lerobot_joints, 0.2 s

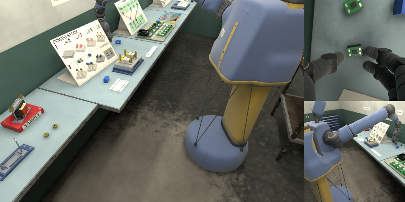R joints 116 32 -141 68 -63 33 -41, 944 -460 859, -1 1 -100, -97 25 1, 35, tips 0 -30 176, 15 28 178, -15 28 178. Torso joints 562. Base. Camera 751 1184 1579, -10 -77 -63, -99 11 3
{"j1.pos": 115.6, "j2.pos": 32.3, "j3.pos": -141.2, "j4.pos": 68.4, "j5.pos": -62.7, "j6.pos": 33.2, "j7.pos": -41.0, "grip.pos": 23, "thumb_x.pos": 0.0, "thumb_y.pos": -29.6, "thumb_z.pos": 176.4, "index_x.pos": 15.2, "index_y.pos": 27.7, "index_z.pos": 177.6, "middle_x.pos": -15.2, "middle_y.pos": 27.7, "middle_z.pos": 177.9, "t1.pos": 562.4, "forward.pos": 0.0, "left.pos": 0.0, "turn_left.pos": 0.0}

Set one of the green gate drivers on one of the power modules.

{"j1.pos": 114.1, "j2.pos": 33.0, "j3.pos": -138.8, "j4.pos": 68.0, "j5.pos": -64.2, "j6.pos": 31.5, "j7.pos": -41.9, "grip.pos": 24, "thumb_x.pos": 0.0, "thumb_y.pos": -30.8, "thumb_z.pos": 176.3, "index_x.pos": 15.2, "index_y.pos": 28.9, "index_z.pos": 177.6, "middle_x.pos": -15.2, "middle_y.pos": 29.0, "middle_z.pos": 177.9, "t1.pos": 561.1, "forward.pos": -0.1, "left.pos": -0.1, "turn_left.pos": 0.0}
